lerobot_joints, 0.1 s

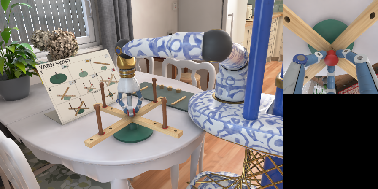R joints 76 -71 91 105 72 85 168, 340 353 97, -1 0 -100, -98 -21 1, 26, tips 0 -20 146, 20 11 146, -18 11 146. Torso joints 461. Base. Camera -236 958 499, 60 -71 -37, -78 -63 -6
{"j1.pos": 76.3, "j2.pos": -70.8, "j3.pos": 91.4, "j4.pos": 104.9, "j5.pos": 71.7, "j6.pos": 84.5, "j7.pos": 168.0, "grip.pos": 18, "thumb_x.pos": 0.0, "thumb_y.pos": -19.7, "thumb_z.pos": 146.1, "index_x.pos": 19.7, "index_y.pos": 10.6, "index_z.pos": 146.2, "middle_x.pos": -17.5, "middle_y.pos": 11.1, "middle_z.pos": 145.8, "t1.pos": 461.0, "forward.pos": 0.0, "left.pos": 0.0, "turn_left.pos": 0.0}

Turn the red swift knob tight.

{"j1.pos": 76.4, "j2.pos": -70.6, "j3.pos": 91.4, "j4.pos": 104.8, "j5.pos": 71.6, "j6.pos": 84.5, "j7.pos": 167.4, "grip.pos": 8, "thumb_x.pos": 0.0, "thumb_y.pos": -14.2, "thumb_z.pos": 143.6, "index_x.pos": 12.2, "index_y.pos": 6.6, "index_z.pos": 143.2, "middle_x.pos": -11.5, "middle_y.pos": 6.6, "middle_z.pos": 142.8, "t1.pos": 461.1, "forward.pos": -0.1, "left.pos": 0.0, "turn_left.pos": 0.0}
